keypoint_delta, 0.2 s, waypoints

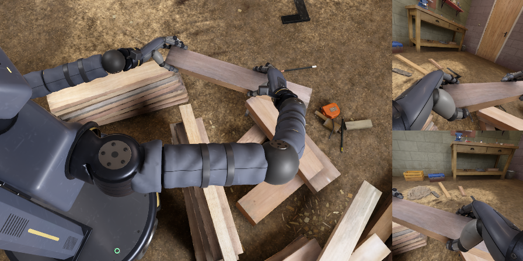R 203 1130 607, -52 80 31, 31 -16 94, 69, tips 14 4 125, 21 90 128, 3 88 126, -13 88 122, -26 96 107. L -44 1128 690, 80 58 -15, -31 18 -94, 68, tips 15 -8 125, 21 -90 128, 4 -90 126, -12 -89 122, -28 -91 109. Camera 1575, 1 93 36, 100 -1 0

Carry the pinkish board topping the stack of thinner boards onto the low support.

R541484480507499526507502495t501532496i500494501m501487498r500499500l500497501 L550485506500498506497503475t502467495i497506501m501517498r501506500l501503501
